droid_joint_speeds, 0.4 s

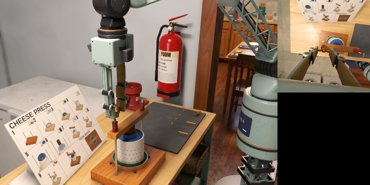R joints -27 47 56 0 77 -114, 891 447 1189, -1 -1 -100, -62 -79 1, 50. Torso joints 155. Base. Camera 938 1283 1582, -14 -92 -38, -99 15 1

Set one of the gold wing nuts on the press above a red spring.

[0.00, 0.02, -0.03, 0.00, 0.01, 0.00, 0.77, 0.000, 0.000, 0.000, 0.000]
